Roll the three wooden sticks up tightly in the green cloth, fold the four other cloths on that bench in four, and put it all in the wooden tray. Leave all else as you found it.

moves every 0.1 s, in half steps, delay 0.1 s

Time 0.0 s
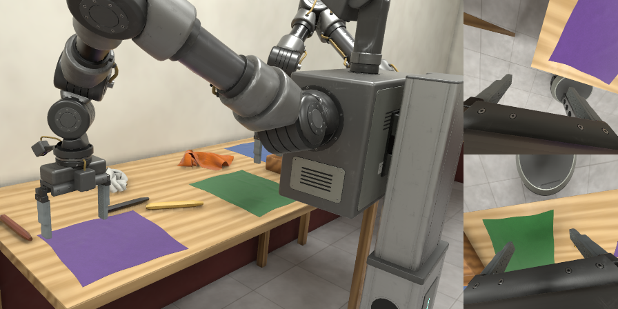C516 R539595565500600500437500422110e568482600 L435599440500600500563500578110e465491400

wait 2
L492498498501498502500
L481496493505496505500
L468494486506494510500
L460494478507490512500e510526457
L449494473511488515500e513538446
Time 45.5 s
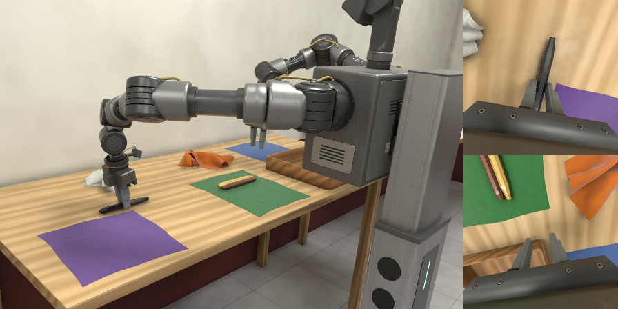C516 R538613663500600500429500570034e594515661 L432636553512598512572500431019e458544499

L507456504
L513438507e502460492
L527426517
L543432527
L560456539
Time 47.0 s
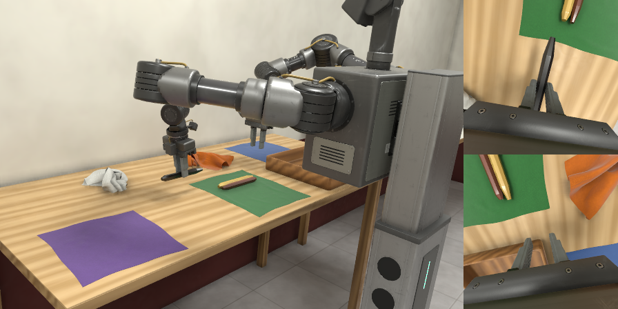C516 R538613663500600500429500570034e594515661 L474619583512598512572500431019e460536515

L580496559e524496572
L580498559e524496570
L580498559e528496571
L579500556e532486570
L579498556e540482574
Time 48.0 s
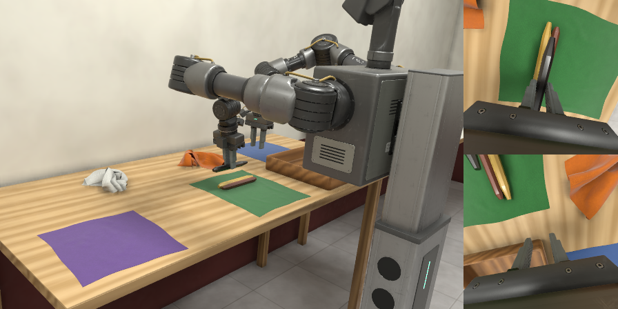C516 R538613663500600500429500570034e594515661 L514620614512599512571500430019e479535553

L532530528
L519526515
L508516508
L503512503
L502510500
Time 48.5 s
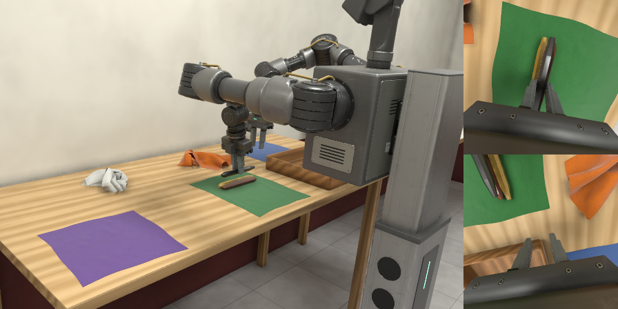C516 R538613663500600500429500570034e594515661 L519625618512599512571500430019e483539558

L500514500
L500520500
L500522500
L500518500
L500512500
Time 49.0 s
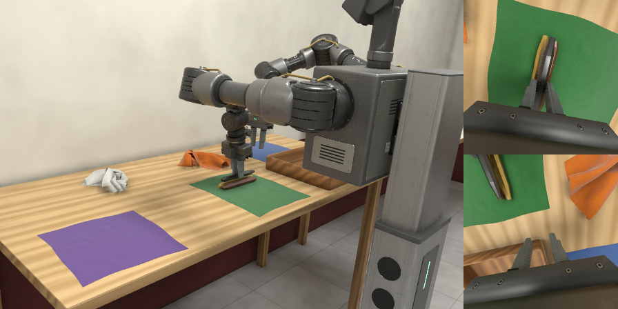C516 R538613663500600500429500570034e594515661 L519630618512599512571500430019e483542559

L500506500
hold
L500500498
hold
hold
hold
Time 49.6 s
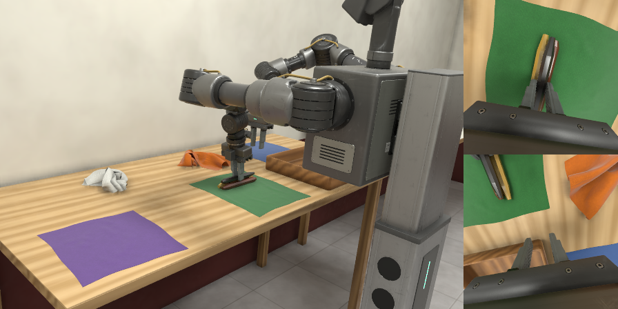C516 R538613663500600500429500570034e594515661 L519631618512599512571500430019e483544559

L500500500500500500510
hold
L500500500500500500505
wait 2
L500500500500500500506
hold
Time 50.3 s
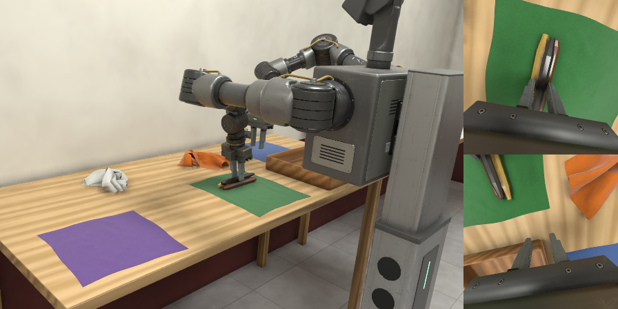C516 R538613663500600500429500570034e594515661 L519631618512599512571500430024e483544559

hold
hold
hold
R499500498 L500496500
R495504497 L499488498
R489508493 L497474497
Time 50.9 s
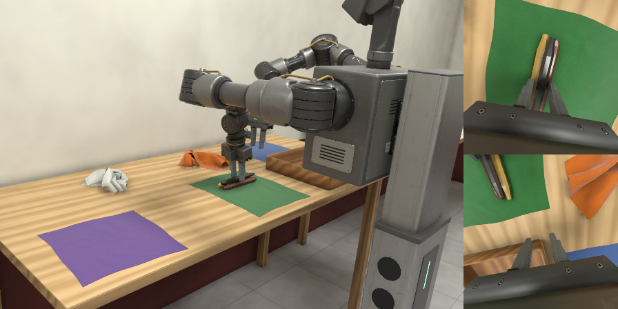C516 R538613663500600500429500570034e594515661 L519631618512599512571500430030e483544559

R484512490 L493460496
R477518484 L478456497500500502500
R472522481 L456462495495500505500e494456492
R468522480500500500497 L437474495492500508500e497462495
R468522480500500500497 L427484497492500508500
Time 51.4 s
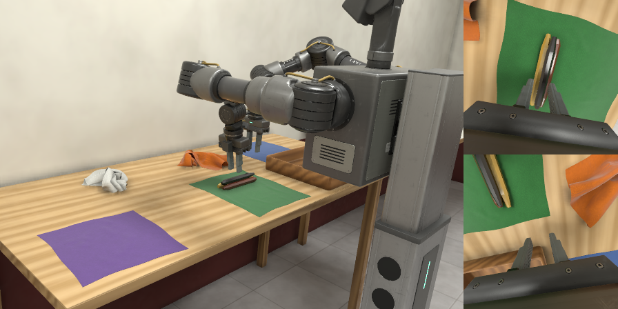C516 R533617660500600500429500570034e589518658 L515623617511599511571500430030e482537557

R468524480 L423492496491500510500
R467524482 L423492496489500510500e507470504
R469526482 L427498497489500510500e512472509
R475530484 L428506499492500508500e510484509
R479534485 L441524498494500507500
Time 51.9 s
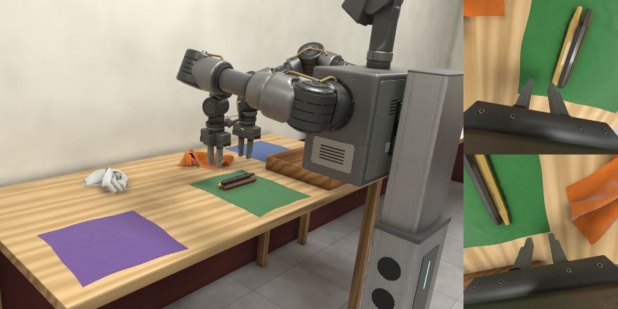C516 R525623655500600500429500570031e581524653 L496620616503600503571500430030e483530558

R484534488 L459542498
R488532491e492534498 L476552498
R493526494e496532501 L485546501
R497520495e498524501 L492532500
R499512498 L496520501
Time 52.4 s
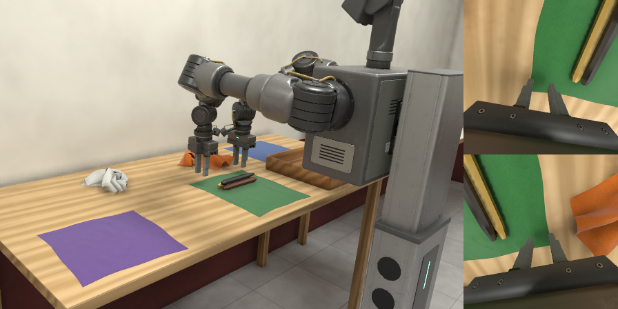C516 R521631653500600500429500570031e576532650 L486630616500600500571500430030e484536559

L498512500
hold
hold
R500500500
hold
hold
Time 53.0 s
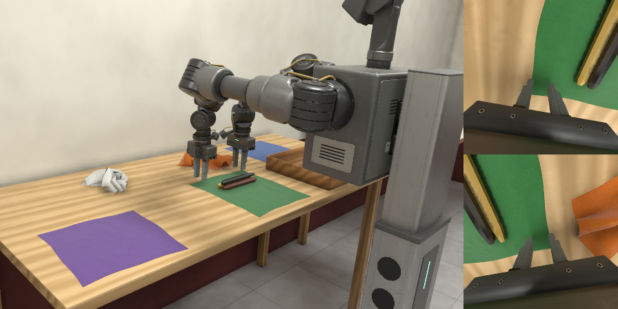C516 R521632652500600500429500570031e576533650 L485633616500600500571500430030e484538560

R500502498 L500500500
R500504498 L500502500
R500506500 L500506500
R502510500 L500510500
R502514500 L500514500
R502516500 L502516500
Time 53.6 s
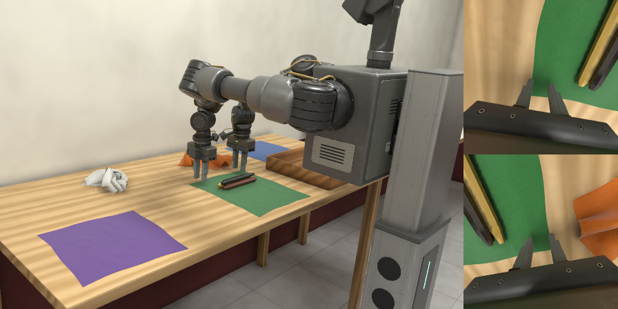C516 R521635652500600500429500570031e576535650 L485635616500600500571500430030e484539560

R500514500 L502514500
R500514498 L502512499
R500512498 L500510498
R500508500 L500508500
R500504500 L500506500
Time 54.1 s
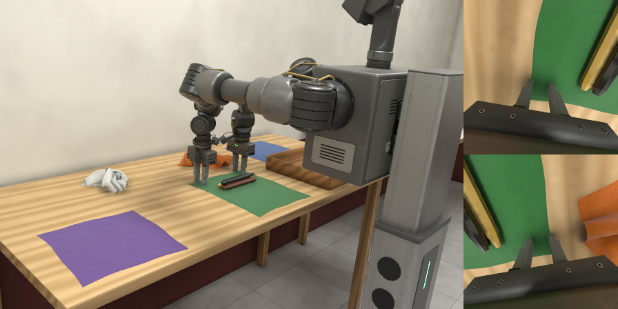C516 R521638652500600500429500570031e575537650 L485638616500600500571500430030e484541560

R500506500500500500497
L500504500
hold
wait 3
R502504499500500500496 L502504499498500500495
R503504497500500500490 L503504497498500500490
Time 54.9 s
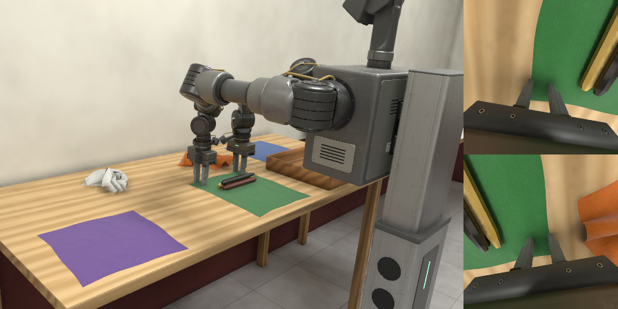C516 R521638652500600500429500570028e575537650 L485638616500600500571500430030e485541560

R505504497498500500490 L505504495
R505504495498500500495 L505504495500500500490
R505504495 L505504495
R505504495500500500496 L503504495500500500496
R505504495 L503504495
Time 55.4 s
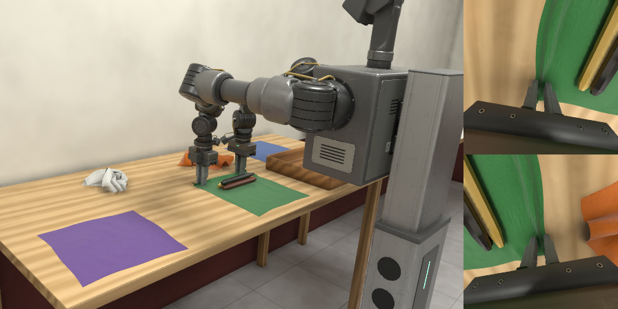C516 R522638651500600500429500570010e576537651 L487638615500600500571500430010e484541560

R505504495500500500497 L503504495500500500497
R505504495 L506504493
R505504495500500500495 L505504495498500500495
R505504495 L503504495
L503504497
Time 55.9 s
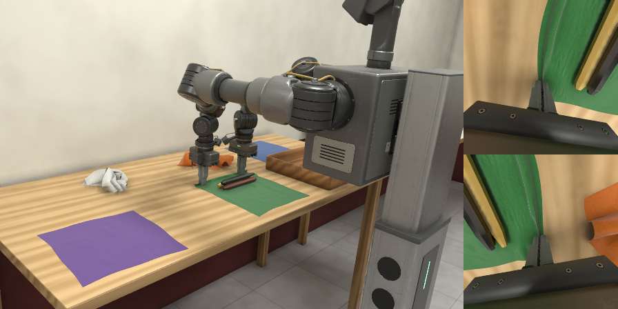C516 R523638650499600501429499570002e577536652 L488638614500600500571500430002e483541559

hold
R502504499499500498500
hold
hold
hold
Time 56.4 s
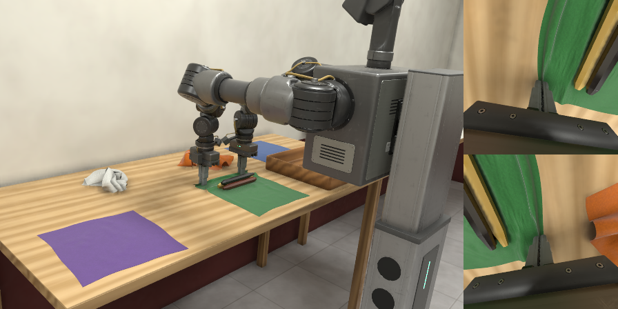C516 R524638650500600500429500570002e577536652 L488638614500600500572500430002e483541559

R502500500 L500500498
R502498499 L501496496
R504490499 L501490494
R505480497 L501482494
R505472495 L503474495
R508472494 L506470493
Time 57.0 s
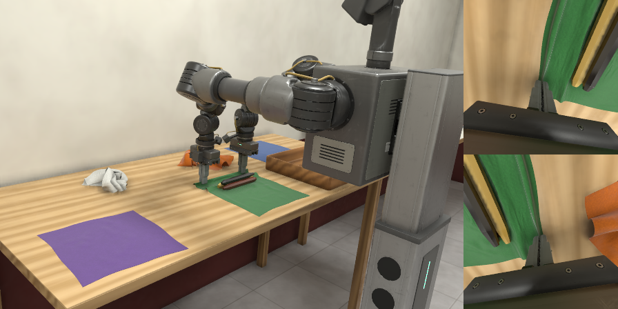C516 R524635649500600500429500570002e578535652 L488635613500600500571500430002e483540558

R508472494 L508470492
R510472492500500500500 L509472490
R511474490503500503500 L511474488503500503500
R514474487505500505500 L511476488507500506500e488472483
R516480485510500509500 L514480487510500509500e486474480
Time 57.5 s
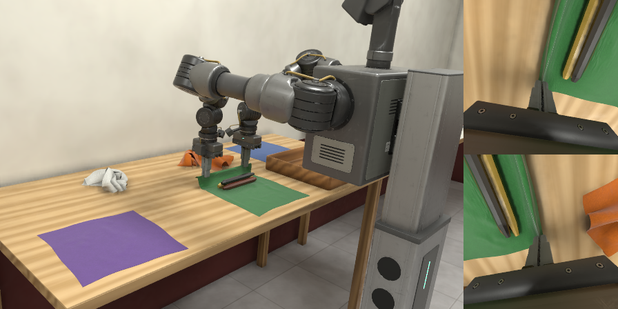C516 R526628647499600501429498570002e580529654 L490628611499600501571502430002e480535555

R516482485513500514500 L514482485512500511500e486482480
R516486485513500514500 L516484483513500514500
R516486485513500514500 L516488483513500514500
R516490483515500514500 L516490483515500514500
R517492481515500514500 L517492481515500516500
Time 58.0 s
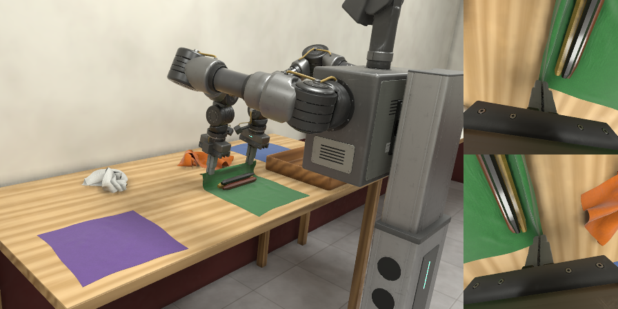C516 R531624643486598513430481569002e586524658 L495624606487598514570519431002e476530550

R519496482515500514500 L519494482515500516500
R519498482515500516500 L519498482515500516500
R518502484515500516500 L517502481515500516500
R518504484517500516500 L517504481515500516500
R516506483517500514500 L516508483515500516500
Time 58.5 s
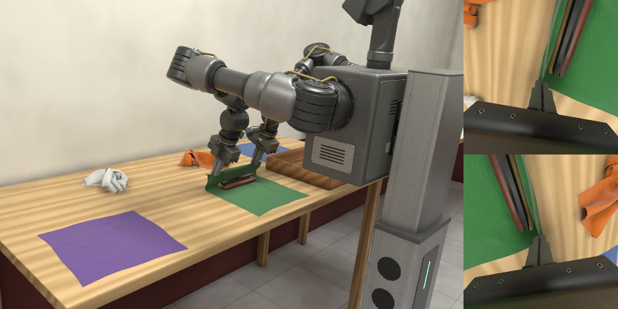C516 R535624639473593526434462565002e586523658 L499624602473593526566538435002e477529550

R516508483517500514500 L516510483516500518500
R514510487519500517500 L514510485518500519500e532500539
R513512489520500519500 L511510488518500519500e547484551
R510510492522500520500 L508510492518500521500e560482560
R507510496520500519500 L506510493518500521500e576492570
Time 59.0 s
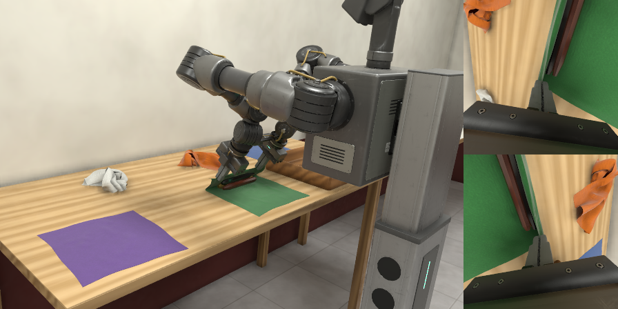C516 R538626635461583539440445559002e580526653 L502626599461583539560555442002e483529557

R503508497518500519500 L503506497518500519500e584496570
R502508499519500517500e438516427 L500506498516500518500e585500564
R502506499517502514500e437510419 L500504498512500511500
R500504498514502512500e448508426
R499502498508500508500 L499500498501498502500
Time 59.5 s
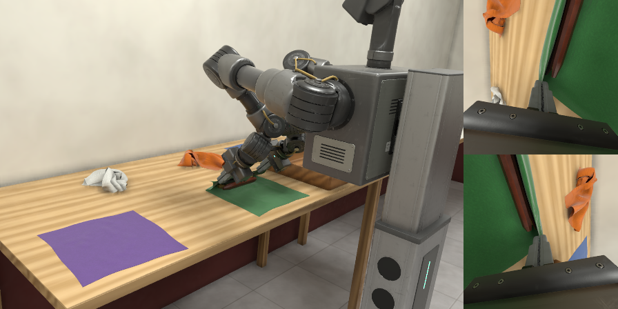C516 R539628635449570550450429549002e566530638 L503627598451572549551570449002e501529573

R500502500505500505500
R501500502
hold
hold
hold
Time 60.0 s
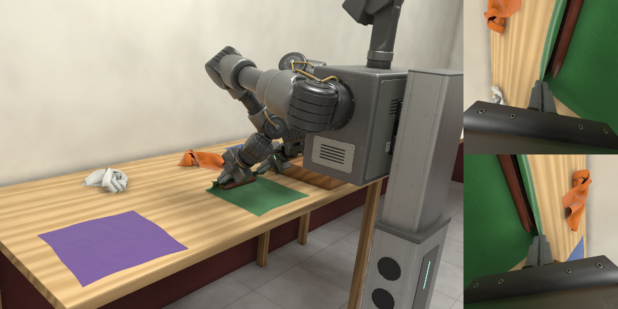C516 R539628635447567552452426547002e562532631 L503627598450571549551570450002e502529574

hold
hold
hold
hold
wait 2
L500500500
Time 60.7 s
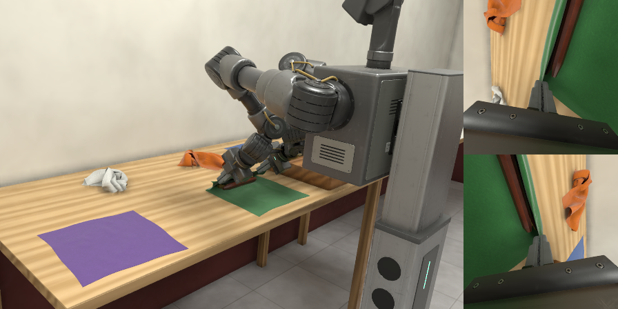C516 R539628635447567552452426547002e562532631 L503627598450571549551570450002e502529574

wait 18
R502502500499500498500 L500500498499500498500
R502502499497500495500 L503502497497500495500
R503504497495500495500 L503504497495500495500
R503504495495500495500 L503504497495500495500
R505502497495500497500 L503502497495500495500
R502500499497500497500
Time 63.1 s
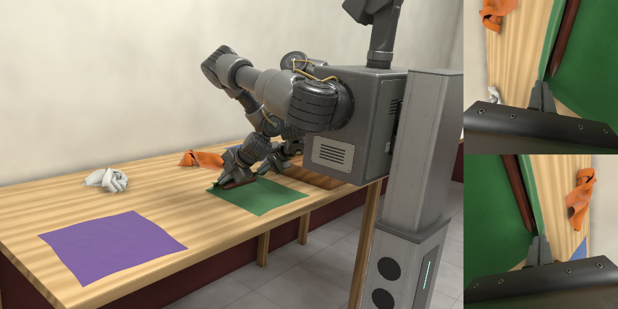C516 R540629634449570550450429549002e564531634 L503628598452574547553567448002e499529571

R502500499
L500502498498500500500
R500500500498500500512 L500500498498500500512
R500500500 L500500498
hold
